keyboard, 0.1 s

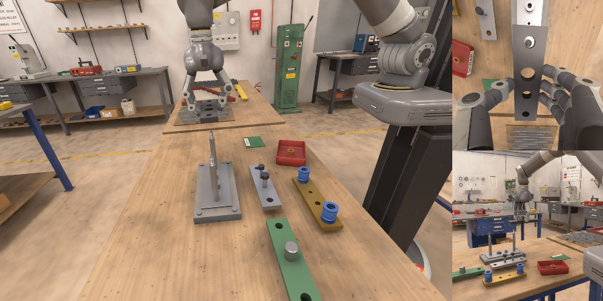R -67 185 639, 0 100 0, -100 0 -6, 44, tips 0 -35 175, 30 32 178, 0 32 178, -30 32 178. Camera 1261, -3 48 88, 100 7 0

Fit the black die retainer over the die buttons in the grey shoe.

> f1 s21 x15
